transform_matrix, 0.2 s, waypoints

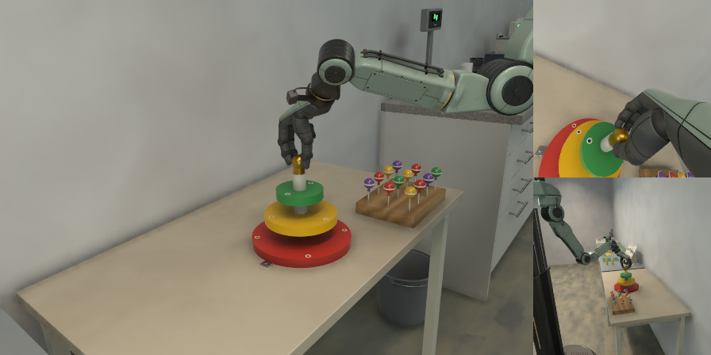R 536 428 221, 1 0 -100, 99 -15 1, 27, tips 14 32 149, 31 75 149, 8 79 150, -14 52 68. Camera -224 1068 547, 76 -55 -35, -60 -80 -6
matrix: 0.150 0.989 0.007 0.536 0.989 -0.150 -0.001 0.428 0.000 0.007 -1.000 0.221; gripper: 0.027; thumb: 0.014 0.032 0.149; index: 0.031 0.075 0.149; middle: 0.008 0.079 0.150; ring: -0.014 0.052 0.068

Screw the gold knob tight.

matrix: 0.161 0.987 0.006 0.537 0.987 -0.161 -0.002 0.426 -0.001 0.006 -1.000 0.220; thumb: 0.014 0.032 0.148; middle: 0.008 0.080 0.150; ring: -0.014 0.051 0.067
